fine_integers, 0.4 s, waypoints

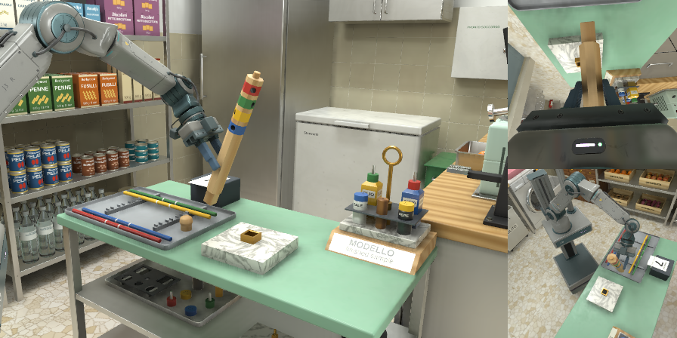R 672 129 196, 34 -54 -77, 85 53 1, 38. Base. Camera 261 -908 482, 42 87 -26, 90 -43 2
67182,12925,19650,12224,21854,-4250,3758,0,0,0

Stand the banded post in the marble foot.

67314,3051,19466,10055,18390,-6150,2753,1,0,0
